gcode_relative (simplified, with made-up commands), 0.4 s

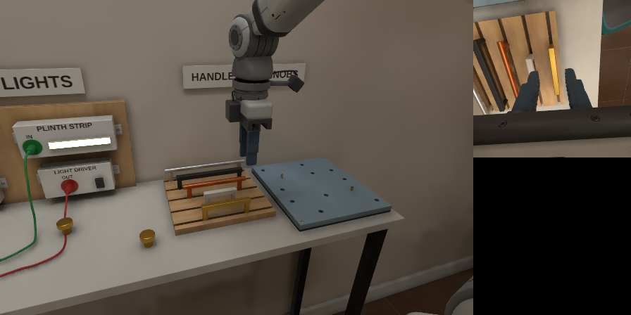R 507 -31 160, 0 0 -100, -94 35 0, 32. Camera 96 317 412, 71 -55 -43, -60 -80 3

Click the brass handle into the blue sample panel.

G91 G1 X2.4 Y3.1 Z-1.6 A0.0 B-0.1 C0.9 S31.9
